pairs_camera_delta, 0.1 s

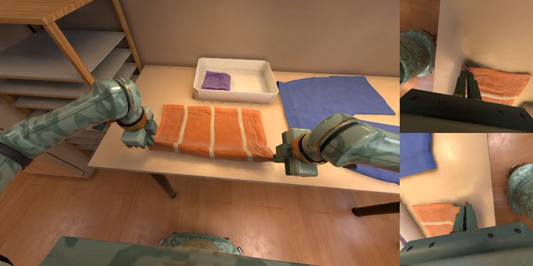R 243 79 437, 1 32 95, -9 94 -32, 3. L -166 29 472, 2 48 88, 6 -87 48, 6. Base. Head 5 55. Camera 462, 0 -57 -82

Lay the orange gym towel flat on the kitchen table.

R: position x=-1 y=+9 z=-1 rotation rx=-0.9 ry=+0.0 rz=+0.0 grip=-3 | L: position x=-1 y=+8 z=-1 rotation rx=-1.3 ry=-0.2 rz=+0.1 grip=-5 | base forward=+0 left=+0 turn_left=+0.0
